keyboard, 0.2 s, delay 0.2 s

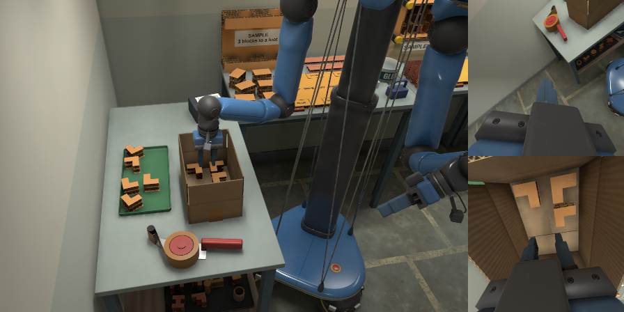R -68 904 993, -5 100 -4, 98 5 21, 34. L 392 711 619, -76 65 -4, 41 52 75, 0. Base. Camera 1048, 2 66 75, 100 -3 0

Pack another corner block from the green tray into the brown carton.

R> a21 r34 s1 k3 j6 z11
